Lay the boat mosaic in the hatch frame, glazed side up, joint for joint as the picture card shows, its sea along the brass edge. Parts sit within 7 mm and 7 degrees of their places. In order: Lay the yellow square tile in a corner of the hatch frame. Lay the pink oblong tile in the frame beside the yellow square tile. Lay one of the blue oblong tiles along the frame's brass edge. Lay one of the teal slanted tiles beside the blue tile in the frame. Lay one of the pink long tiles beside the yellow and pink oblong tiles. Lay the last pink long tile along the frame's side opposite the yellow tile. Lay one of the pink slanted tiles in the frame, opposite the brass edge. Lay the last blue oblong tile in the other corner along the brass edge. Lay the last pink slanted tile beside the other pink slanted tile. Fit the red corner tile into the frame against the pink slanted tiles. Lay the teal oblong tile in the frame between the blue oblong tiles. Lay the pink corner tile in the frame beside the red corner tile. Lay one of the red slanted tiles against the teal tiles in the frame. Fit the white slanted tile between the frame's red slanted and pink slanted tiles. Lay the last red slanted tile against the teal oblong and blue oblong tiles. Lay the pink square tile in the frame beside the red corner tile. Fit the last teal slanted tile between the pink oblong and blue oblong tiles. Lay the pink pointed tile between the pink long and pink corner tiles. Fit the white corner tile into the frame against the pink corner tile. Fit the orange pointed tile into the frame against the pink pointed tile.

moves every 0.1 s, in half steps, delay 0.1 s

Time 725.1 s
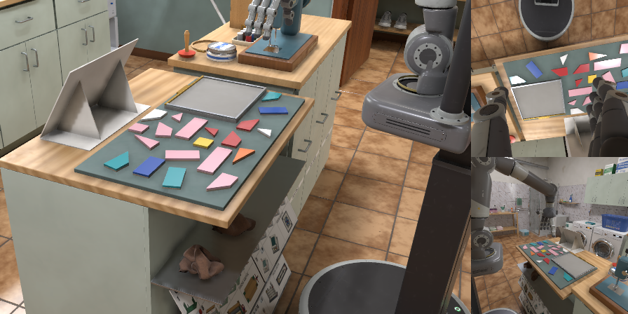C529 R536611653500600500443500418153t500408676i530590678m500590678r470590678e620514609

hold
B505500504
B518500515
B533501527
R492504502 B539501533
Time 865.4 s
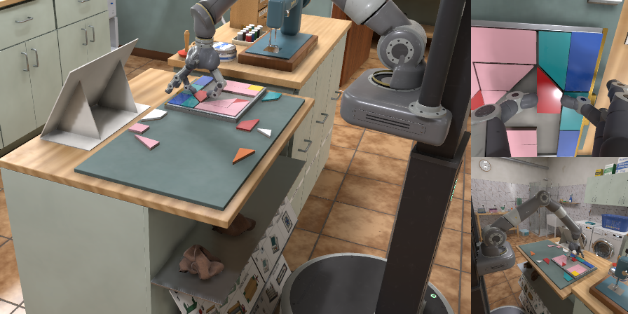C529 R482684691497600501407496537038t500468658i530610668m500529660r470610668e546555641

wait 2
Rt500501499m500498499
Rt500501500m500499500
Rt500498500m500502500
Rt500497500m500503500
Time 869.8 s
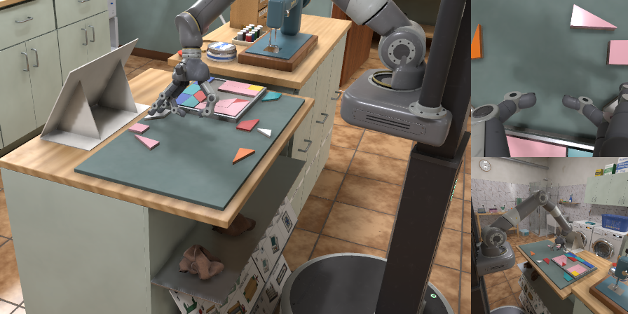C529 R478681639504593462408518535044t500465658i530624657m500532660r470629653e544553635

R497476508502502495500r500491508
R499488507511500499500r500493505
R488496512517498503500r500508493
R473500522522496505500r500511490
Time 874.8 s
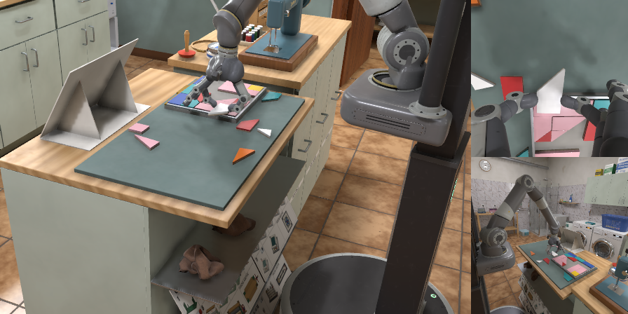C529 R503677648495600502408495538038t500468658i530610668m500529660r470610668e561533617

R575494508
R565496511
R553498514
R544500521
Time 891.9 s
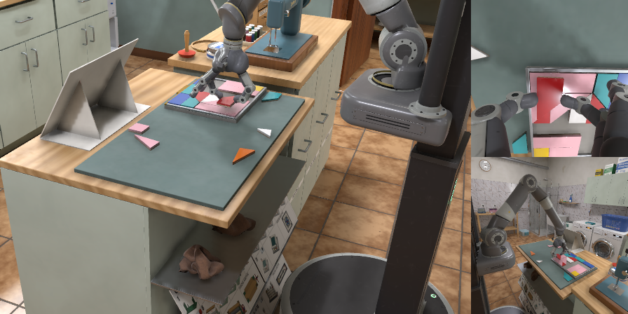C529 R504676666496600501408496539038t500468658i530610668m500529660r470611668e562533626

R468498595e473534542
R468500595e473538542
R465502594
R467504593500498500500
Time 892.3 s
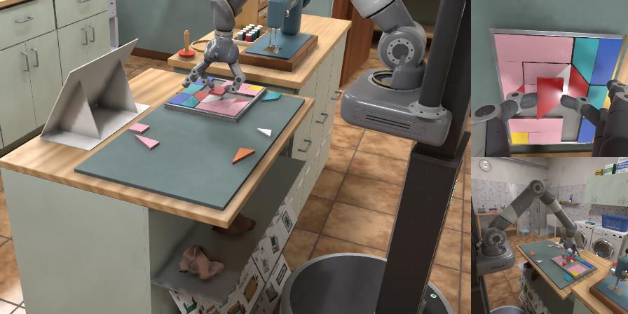C529 R497676687496600501408496538038t500468658i530610668m500529660r470611668e556541636

R472506585
R475510572
R479512554
R487512537
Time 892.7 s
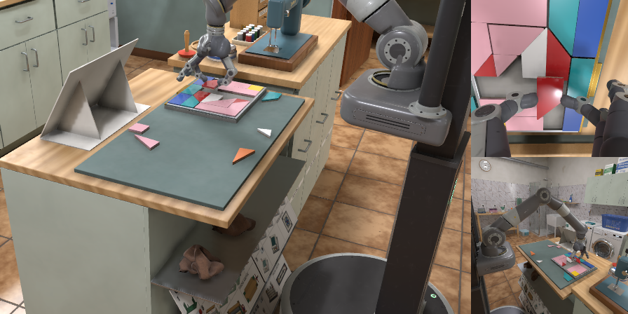C529 R490678705497600501407497537038t500468658i530610668m500529660r470611668e551551647

R494506520
hold
R499498498503500501500
hold
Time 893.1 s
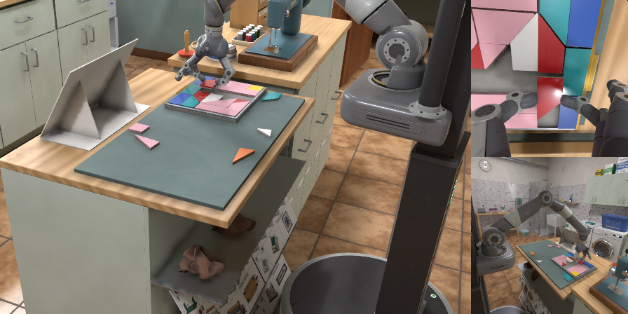C529 R489679709496600501407496537038t500468658i530610668m500529660r470611668e550555650

hold
R501506502500498500500
R501514502
R500516500
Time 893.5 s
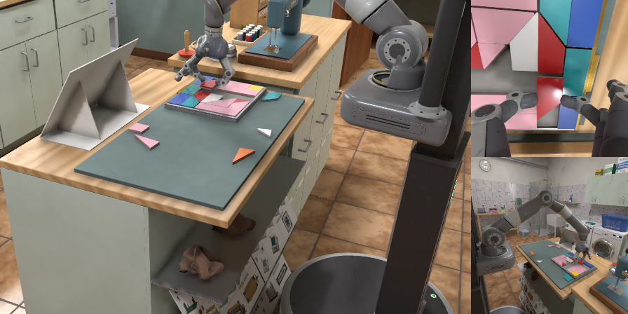C529 R489680709496600502407496537038t500468658i530610668m500529660r470611668e550555650

R502514499
R502512499
R500512500
R498508496
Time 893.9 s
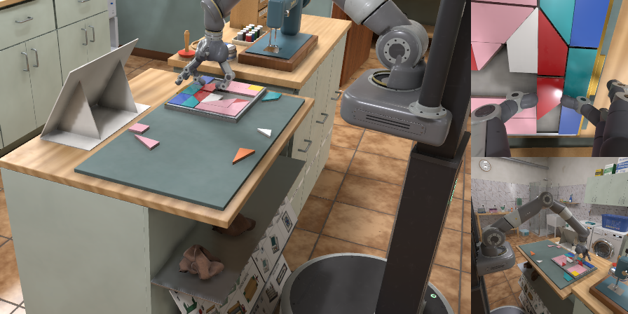C529 R489684709496600502407496537038t500468658i530610668m500529660r470611668e549557651

R497502495
hold
R499500498499502498500
hold
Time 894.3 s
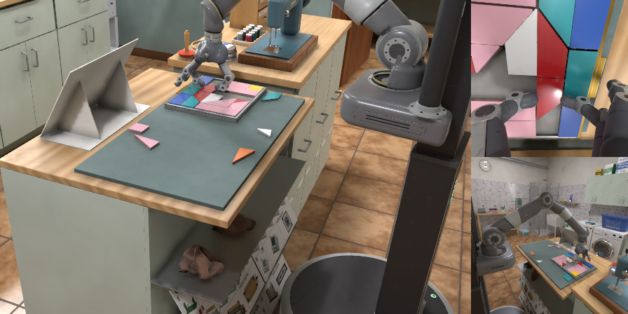C529 R489684708496600502407496537038t500468658i530610668m500529660r470611668e549557651

R500500500500500500500
hold
Rt500502499m500498500
Rt500501500m500499500
Rt500499500m500501500
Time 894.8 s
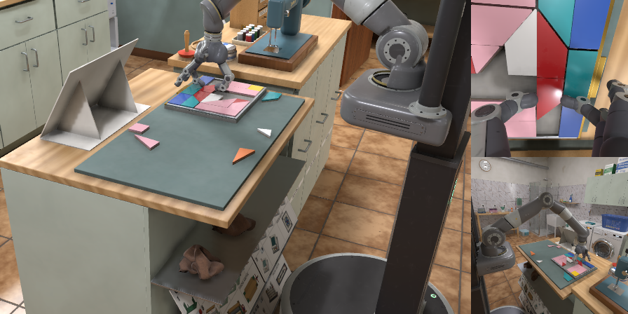C529 R489684708497600501407496537038t500468658i530610668m500529660r470611668e548557651

Rt500497500m500502500
Rm500503500
hold
hold
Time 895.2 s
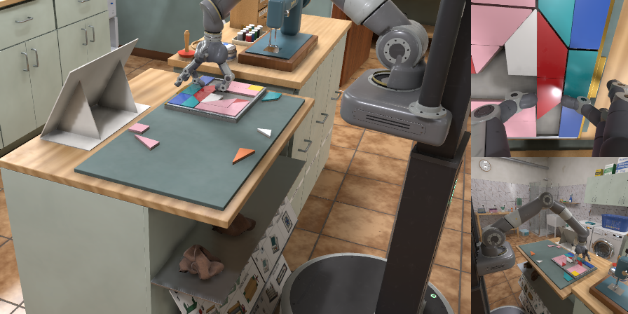C529 R489684708497600501407496537041t500466658i530610668m500530660r470611668e548557651

Rm500502500
hold
R500496500m500502500
R501492497
R501482484500508500500i500505496r500505496
R499472465500516500500i500510493m500499500r500509493
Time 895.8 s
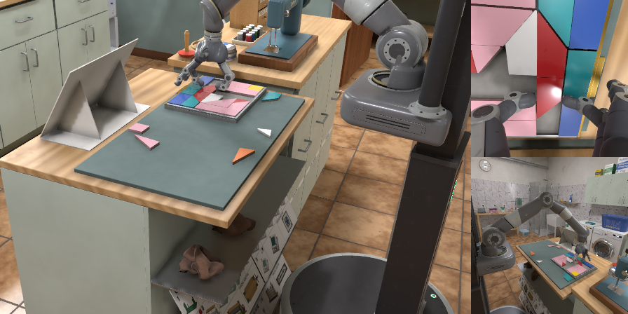C529 R489683708497600501407496537044t500465658i530610668m500533660r470611668e549557650

R489468445500526500500i500511492m500499500r500511492
R479474433500534500500i500509493r500509493
R468482420499542498500r500505496
R459490411499548498500t500500499i500503497r500503498
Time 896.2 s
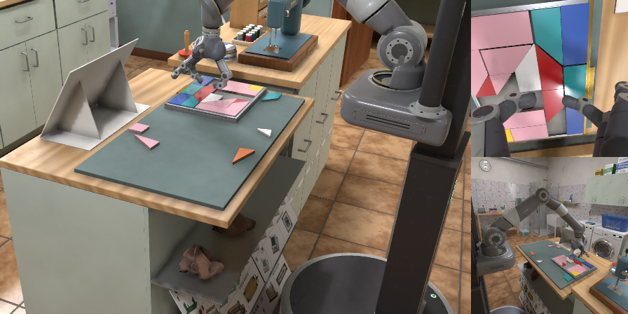C529 R487677697496600502416496554044t500465658i530621660m500532660r470622660e549551641

R456496408500548500500i500502498
R454500409500548500500r500501499
R451500412500550500500
R447500412500550500500
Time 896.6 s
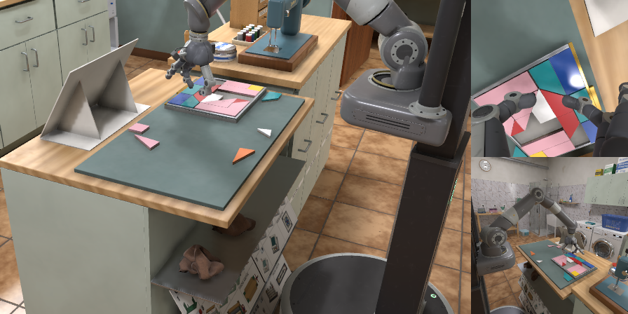C529 R477676677497600503442496581044t500465658i530624657m500532660r470624658e544551626

R445500413500548500500r500503497e472528429
R441500415500548500500
R440500416500548500500
R436502418500550500500
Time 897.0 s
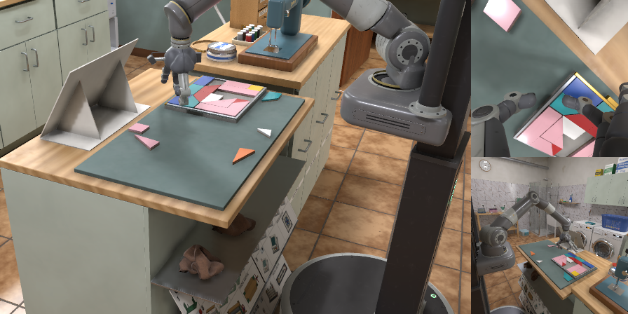C529 R465676658499600504477496597044t500465658i530624657m500532660r470622659e538557610

R434504419500550500500
R432510419500548500500
R435516429501542502500
R439522443501536502500
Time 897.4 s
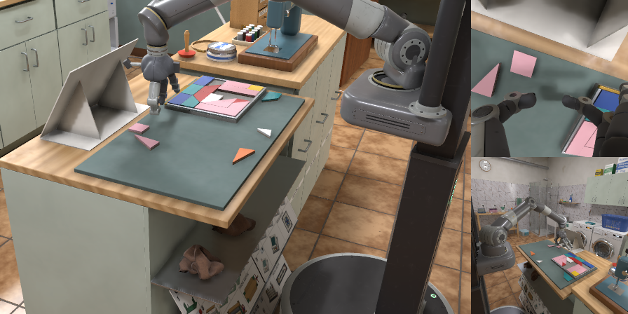C529 R450677639501600504516496599044t500465658i530624657m500532660r470622659e532569600

R450526460500528500500
R461526474498520501500
R477516489499510503500
hold
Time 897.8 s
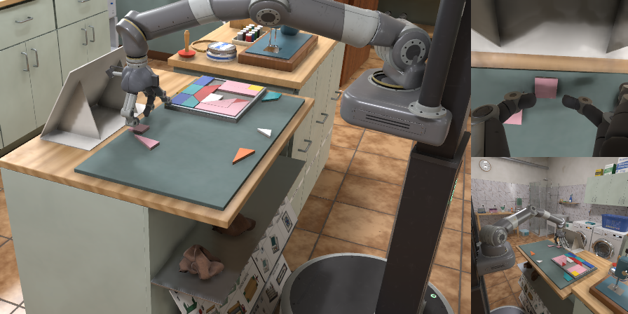C529 R439682629503600504538495592044t500465658i530624657m500532660r470622659e527583598

hold
hold
R502514499
R502526499
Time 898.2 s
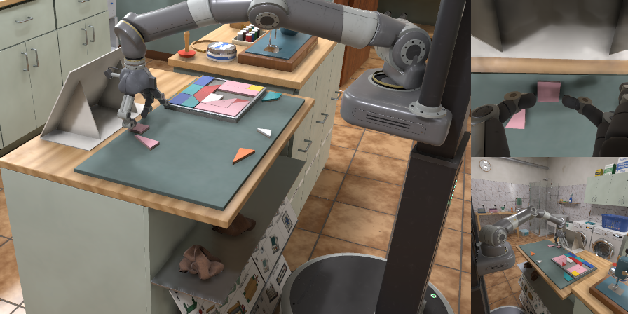C529 R438683629502600504539495592044t500465658i530624657m500532660r470622659e527584598

R502526499
R501516502
R501506502
R500502500
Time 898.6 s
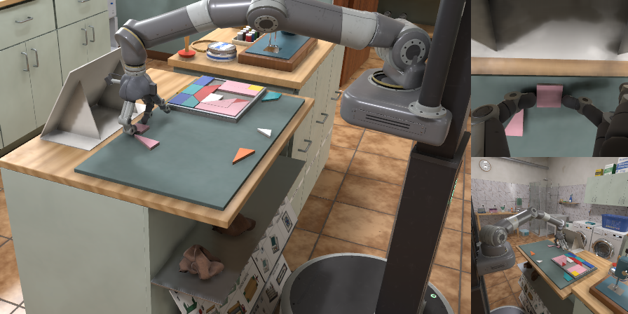C529 R438688629502600504539495592044t500465658i530624657m500532660r470622659e526586598

R500500500
hold
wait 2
Rt500506500m500492500r500502498
Rm500490500
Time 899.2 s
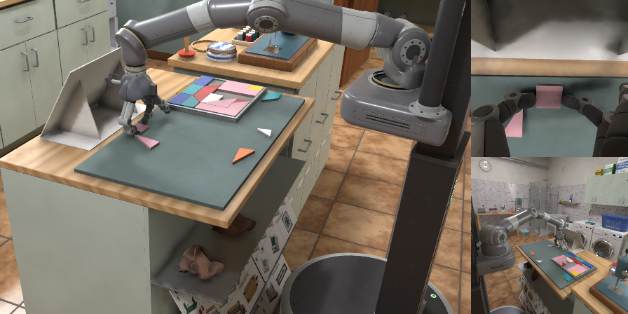C529 R438688629502600504539496592044t500465658i530624657m500532660r470622659e526586598

Rt500506500m500495500
Rt500501500m500498499
Rt500501499i500496504r500500499
Ri500494505m500497498r500499501
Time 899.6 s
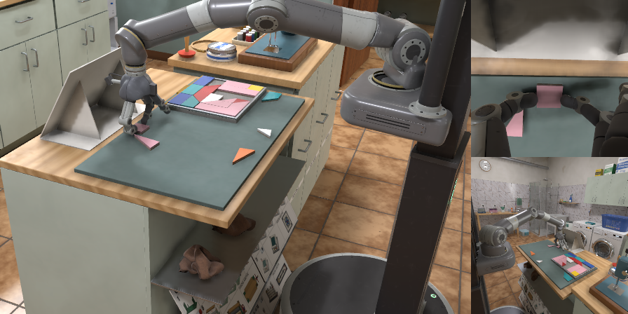C529 R438688629502600504539496592038t500468658i530624657m500529661r470621660e526586598

Ri500493506r500499501
Rr500500499
R500500500i500495504r500499500
R500498500
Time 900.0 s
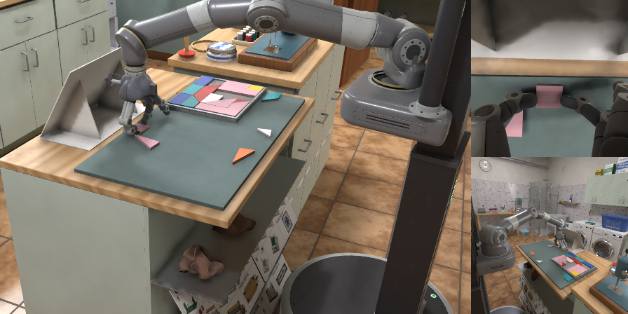C529 R438688629502600504539496592038t500467658i530618663m500529660r470618663e526586598

Rr500495503
R500496500
R500494500
R500494500
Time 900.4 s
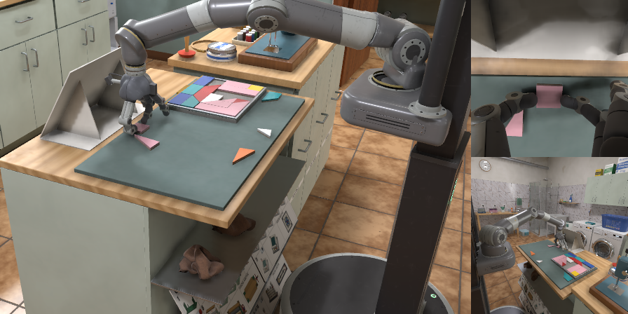C529 R438687629502600504539496592038t500467658i530614666m500529660r470614665e526586598

R507484505500504500500
R519468513500510500500
R535456526500518500500
R550458538500526500500
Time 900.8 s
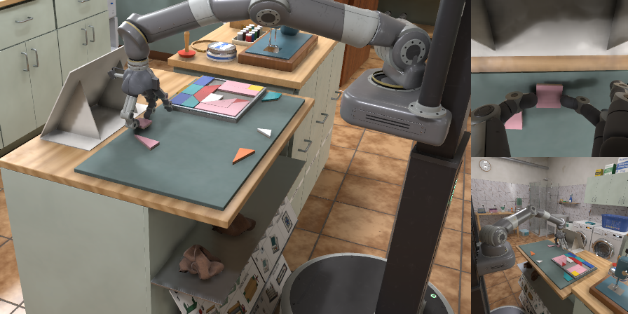C529 R441682631502600504544496590038t500467658i530614666m500529660r470613665e528582597

R563468547500534500500
R573480556499540498500
R580488559499542498500e519462493
R580496561499544498500
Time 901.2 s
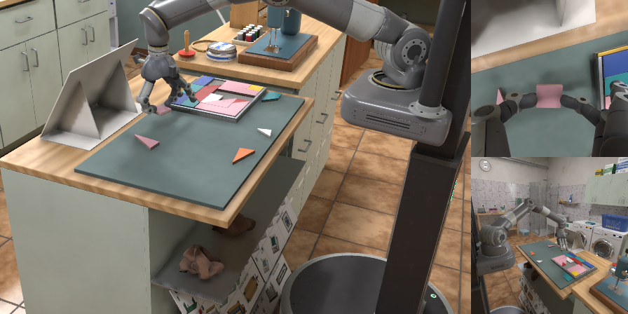C529 R456676642502600503567496575038t500467658i530614666m500529660r470613665e533569596

R580498561501544497500
R581498563501542497500
R580500561502542499500
R580500561502544499500
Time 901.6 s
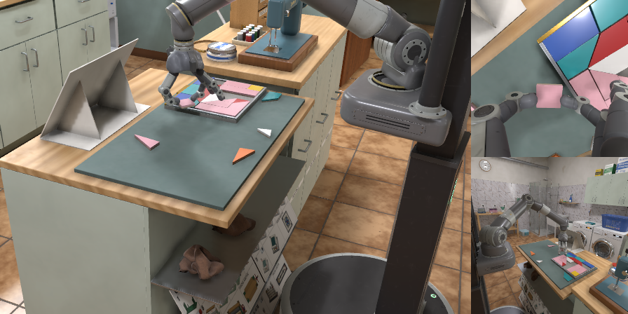C529 R474676656503600502587496548038t500467658i530614666m500529660r470613665e536562596

R580500561499544498500
R580500561499542498500
R580500561501542497500
R580498561501544497500
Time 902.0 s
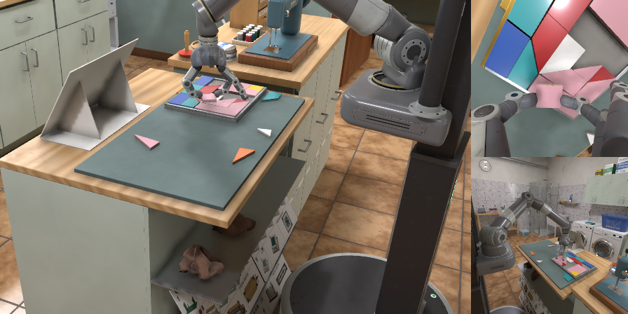C529 R492676669504600500599496517038t500467658i530614666m500529660r470613665e539558599

R580500561500544500500
R580502561500542500500
R576506557501540497500
R566510550501536497500
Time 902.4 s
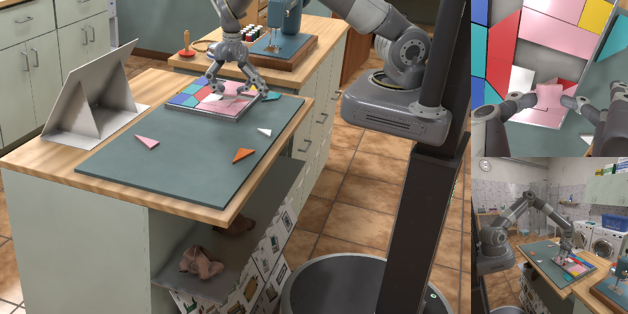C529 R510676683504600499598496483038t500467658i530614666m500529660r470613665e539556605

R555512540500528500500
R542512531500520500500
R525508519502512499500
R508504507
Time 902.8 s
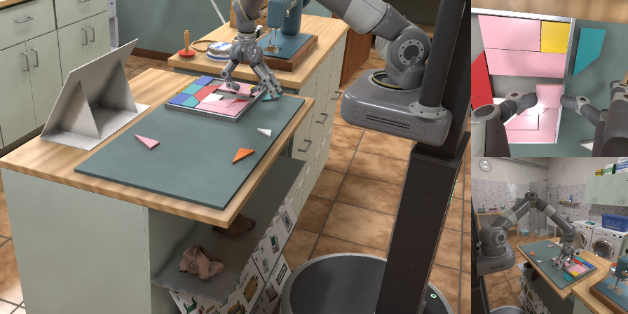C529 R521679691504600498593496464038t500467658i530614666m500529660r470613665e538557611

hold
R500500500499500498500
hold
R500500500500500500500
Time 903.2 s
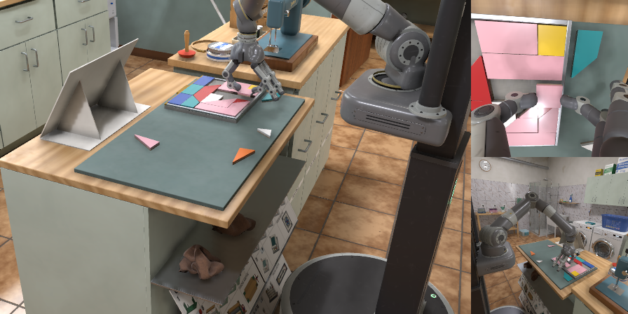C529 R521679692505600498593495463038t500467658i530614666m500529660r470613665e538558611

R499504498501500502500
R500512500
R500518500501502502500e491512500
R500516500e491514500
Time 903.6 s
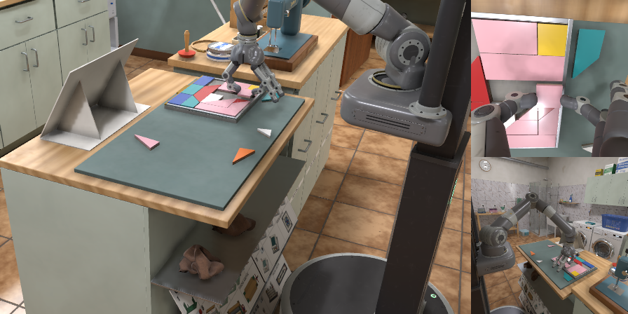C529 R521681692504600499593496462038t500467658i530614666m500529660r470613665e537558611

R500514500
R500512500
R502510499
R504504500
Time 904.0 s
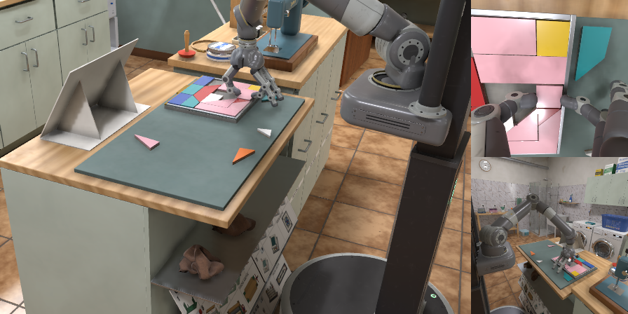C529 R521684692503600499592497462038t500467658i530614666m500529660r470613665e536561611

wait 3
Rm500499500
Rt500500499m500499500
Rt500498500m500502500
Rt500497500m500503500
Rt500498500i500501500r500501500
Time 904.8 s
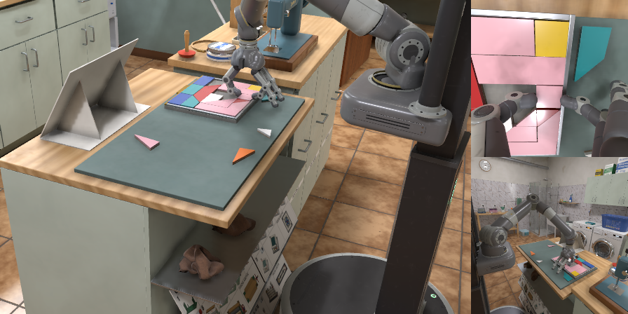C529 R521685692503600499592497462039t500467658i530614666m500529660r470613665e536561612

Ri500505496m500502500r500506496
Ri500507494r500508494
Ri500508493m500501500r500508494
R500498500i500506495r500506495
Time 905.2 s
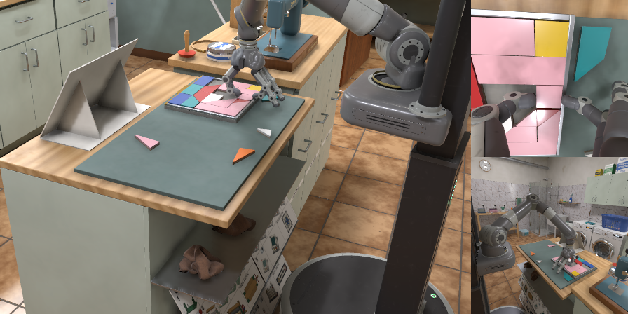C529 R521685692503600499592497462043t500465658i530618663m500532660r470618662e536561612

R500494500i500504497r500504497
R501482511503500501500
R501468526511498504500t500501500r500501499
R499462549520498506500
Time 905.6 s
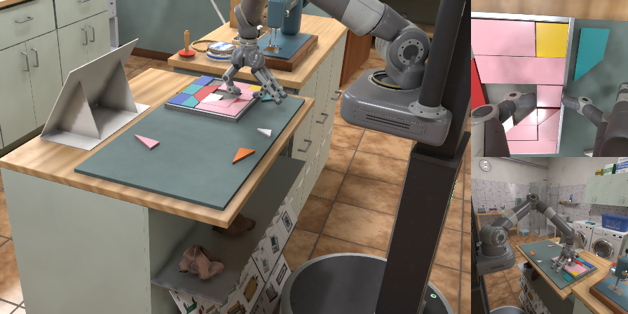C529 R521683693503600500592497462044t500465658i530625657m500532660r470625657e536560611

R497462572530502508500
R498472588536502509500
R498484592538502510500
R499492580535504508500i500500499
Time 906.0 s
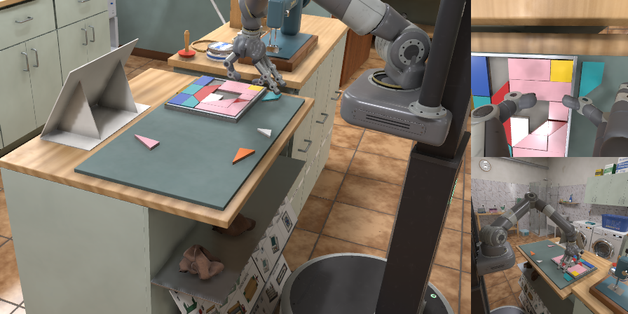C529 R521675708497598520592510463043t500466658i530624657m500532660r470624657e537558609

R499496558527504505500
R499500536518502505500i500501499
Ri500503497
Ri500503497
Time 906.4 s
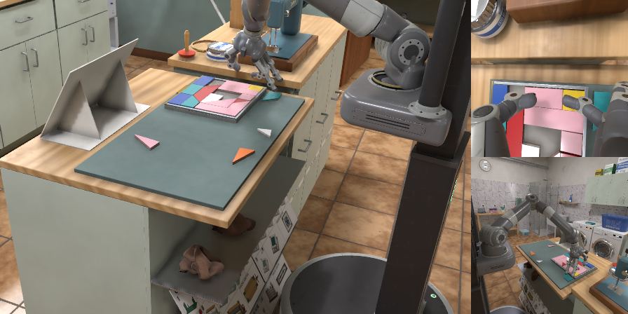C529 R520674722493592539591522464043t500466658i530621661m500532660r470624657e535561610

R500500500i500505496
Ri500503497
R500508500
R498524501i500504496
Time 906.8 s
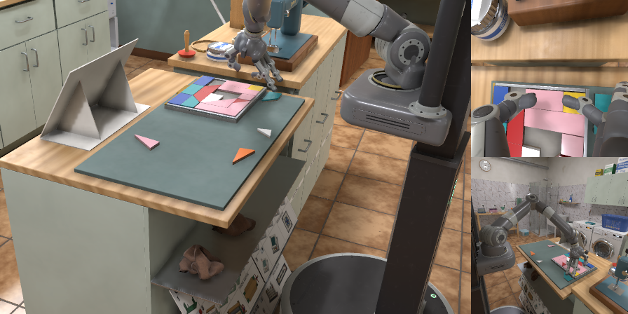C529 R520674722493592540591523464043t500466658i530622660m500532660r470624657e535561610

R495534503i500503497
R492532506
R494522505
Ri500503497
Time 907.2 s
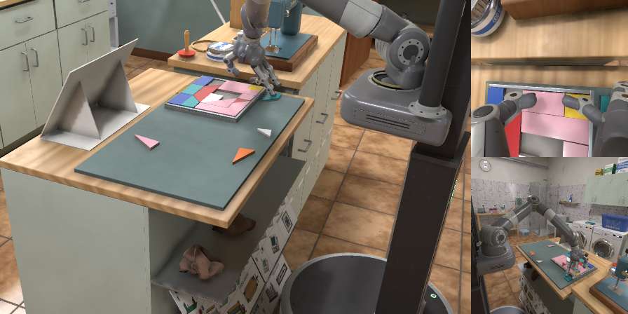C529 R519679723494592539591522464043t500466658i530620661m500532660r470627654e534565612

R503510496r500497503
R506508490i500503497
R512508483i500503497r500496504
R516508477i500503497r500496504
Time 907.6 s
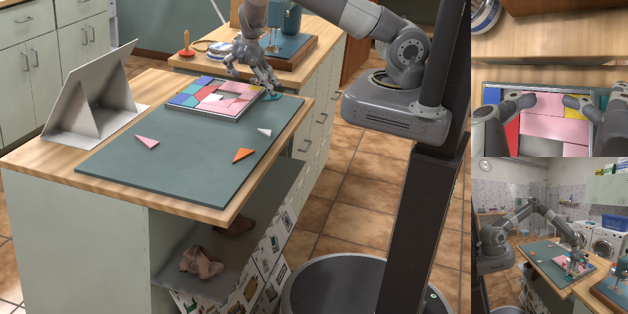C529 R520680722496592538591519463043t500466658i530618663m500532660r470627655e533566612

R517508472i500503497
R521510470r500496504
R519510471i500505496
R518510469i500506495r500498502
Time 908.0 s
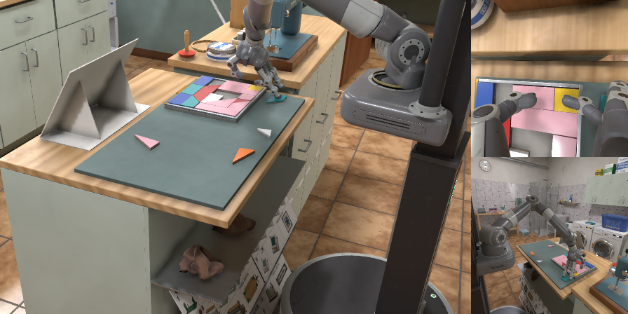C529 R524680718496592538591519464043t500466658i530616665m500532660r470625656e535563609

R516502473r500496503
R511486481i500505496r500496503
R513480485502502508500i500505496r500497502
R524484480493500503500i500505496r500501500
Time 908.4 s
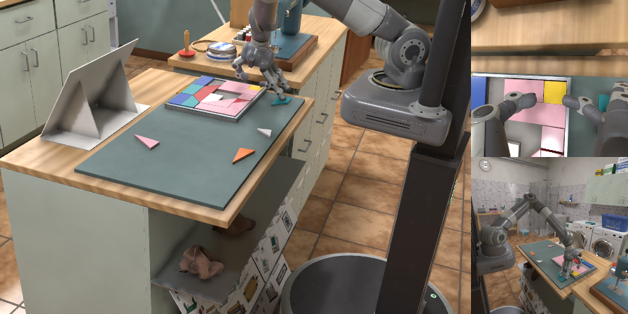C529 R528679713495592538591519464043t500466658i530619662m500532660r470622659e537559605

R542492471481498498500i500503497r500503498
R560498462470496492500r500503498
R571506455464496491500
R575516453462498490500
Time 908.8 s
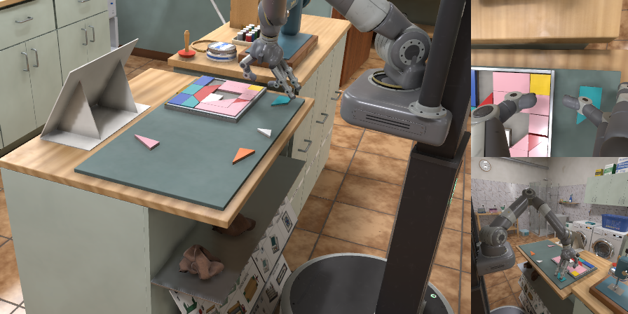C529 R537677706496597526592513463043t500466658i530624658m500532660r470624657e542551609

R566524457464500491500
R549528468472500492500
R531520481481500493500
R514510491
